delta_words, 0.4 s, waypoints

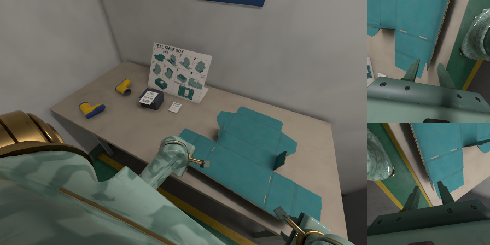R 330 562 43, 23 92 33, 57 -40 72, 45. L 16 555 258, 22 93 30, -48 37 -80, 45. Base. Head 35 50. Camera 1456, 0 76 64, 100 0 0

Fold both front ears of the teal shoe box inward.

R right 13 down 39 away 11 tipnear 1 cw 2 tipleft 2 L down 40 away 12 tipaway 1 B500500500
